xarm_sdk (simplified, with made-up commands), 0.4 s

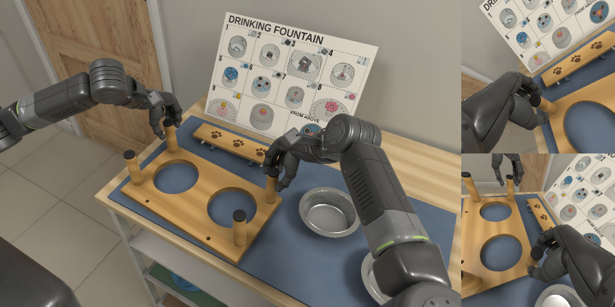R 529 -155 102, -31 22 -93, 67 74 -5, 38, tips 15 20 124, 21 73 125, 4 74 125, -13 74 121, -27 76 109. L 544 146 104, 1 -8 -100, -100 1 -1, 38, tips 15 -20 124, 21 -74 126, 4 -73 125, -12 -74 122, -27 -76 110. Base. Camera 64 -334 681, 59 37 -71, 51 -86 -2
right.set_servo_cartesian([528.6, -155.4, 102.5, -177.2, -22.2, 136.4])
right.set_gripper_position(340)
right.move_thumb(14.8, 20.1, 124.5)
right.move_index(21.3, 73.3, 125.1)
right.move_middle(4.4, 73.6, 125.4)
right.move_ring(-12.7, 74.1, 121.5)
right.move_little(-27.2, 76.2, 109.5)
left.set_servo_cartesian([544.2, 146.1, 104.0, -179.5, -4.8, -90.8])
left.set_gripper_position(339)
left.move_thumb(15.4, -20.0, 124.4)
left.move_index(20.8, -73.5, 125.7)
left.move_middle(4.0, -73.1, 125.0)
left.move_ring(-12.3, -74.1, 122.0)
left.move_little(-27.2, -75.6, 109.6)
base.move(0.0, 0.0, 0.0)

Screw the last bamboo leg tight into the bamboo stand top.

right.set_servo_cartesian([529.5, -154.0, 102.3, -179.4, -34.2, 147.3])
right.set_gripper_position(341)
right.move_thumb(14.9, 20.5, 124.5)
right.move_index(21.3, 73.4, 125.1)
right.move_ring(-12.7, 74.2, 121.4)
right.move_little(-27.2, 76.4, 109.4)
left.set_servo_cartesian([544.0, 148.0, 102.9, -178.6, -17.8, -81.8])
left.move_thumb(15.5, -20.1, 124.4)
left.move_index(20.8, -73.6, 125.6)
left.move_middle(4.0, -73.2, 125.0)
left.move_ring(-12.3, -74.2, 121.9)
left.move_little(-27.2, -75.8, 109.6)
